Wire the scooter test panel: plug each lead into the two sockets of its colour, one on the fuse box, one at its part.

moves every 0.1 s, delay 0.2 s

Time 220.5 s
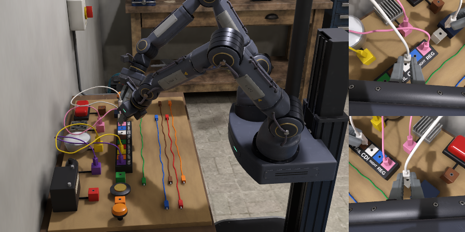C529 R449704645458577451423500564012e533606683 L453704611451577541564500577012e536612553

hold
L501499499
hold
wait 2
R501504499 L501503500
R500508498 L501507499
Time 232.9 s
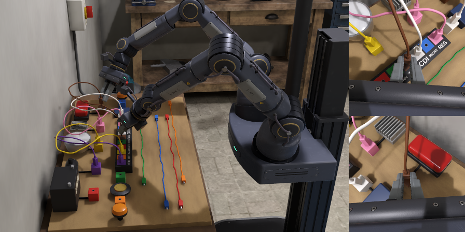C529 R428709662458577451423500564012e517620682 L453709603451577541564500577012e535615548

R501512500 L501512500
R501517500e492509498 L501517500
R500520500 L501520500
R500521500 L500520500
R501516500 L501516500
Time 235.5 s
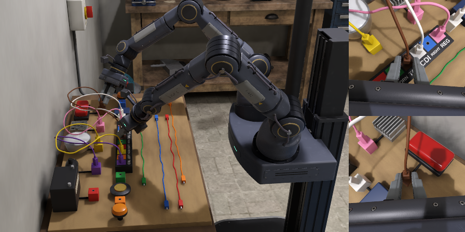C529 R428711662459577451423500564018e516621681 L453711603451577541564500577022e534616548

R508472506503498499500 L509472493497501499500
R509467504510496497500 L508467493491504495500
R509470500516494495500 L508469491486506492500
R512472497518493494500 L510471484483507491500
R518475496518493494503e513487470 L514475476483507492503
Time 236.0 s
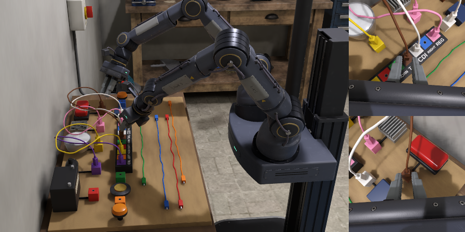C529 R431700664463582456421496561018e521614677 L456701600456582536567503574018e542608551

R524482495517493495500e515487472 L519482470484507492500
R529490494517493495500 L522490464484507491500
R533496494518493494500 L525496459483507491500
R536498493518493494500 L528499454483507491500
R539500492518493494500 L531499451484507492500
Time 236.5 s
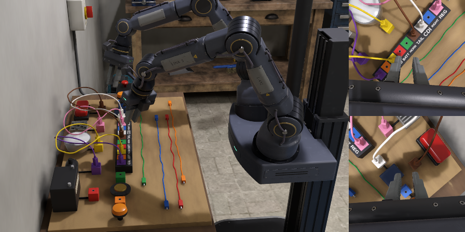C529 R440691662474594478414488549021e528608666 L464691588471594517576512564021e548604553

R540500492517493494500 L532500448484507492500
R541500492517493494500e525493472 L532500448484507492500
R540500493517494495500 L531500449484506491500
R540502492517494495500 L531501449484506491500
R540505492517493494500 L531505449483507492500
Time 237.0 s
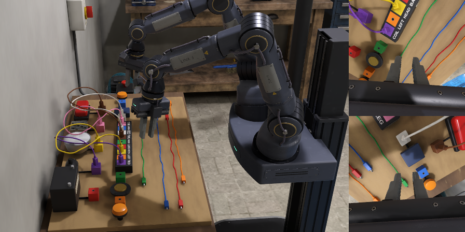C529 R462691657486599510406484531021e544602650 L481691559488599488587516547021e558600549

R539510492518493493500 L530509451483507492500
R537513494518493494500 L529512453483507491500
R534516494518493494500 L527515457483507491500
R531517495517494494500e513515463 L524517463484507491500
R527519495518493494500e510519461 L521519468483507491500
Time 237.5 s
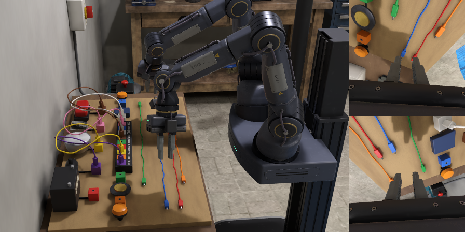C529 R480695654492593536402485516021e553602638 L495695535499593463593515533021e562599548

R521519497518493494500e507522463 L516518474483507492500
R515518498517493494500 L511517482483507492500
R510516499517493495500 L508515489483507492500
R505513500517494495500 L504513496484507492500
R502510500514495495500 L502509500487506493500
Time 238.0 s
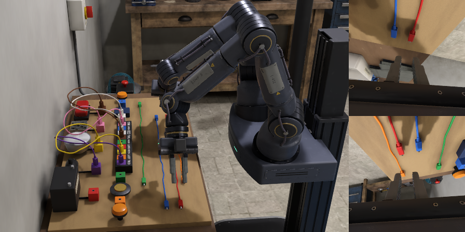C529 R492705651495576565400494499021e558615617 L504705519506575435599506516021e551603552

R500505501507497497500 L500504502493503496500
R501501501
hold
hold
hold
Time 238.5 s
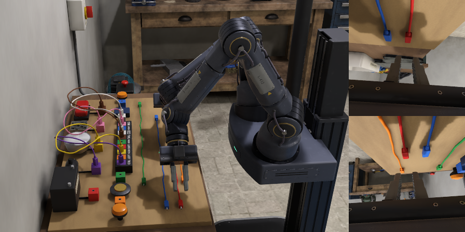C529 R493709651494564576400500492021e557621611 L505709518507564424600500509021e544606556

hold
hold
L502499501
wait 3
R500511501 L500511501
R500523501 L499523501
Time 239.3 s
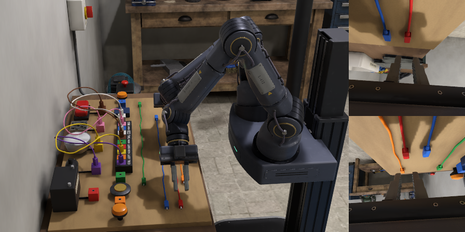C529 R493709651494565576400500492021e557621611 L505709518507565424600500509021e544605556

R500526501 L499527501
R500520500500499500500 L500520500
R501513501 L502512501
R501506501 L501506501
R501502501 L501502501
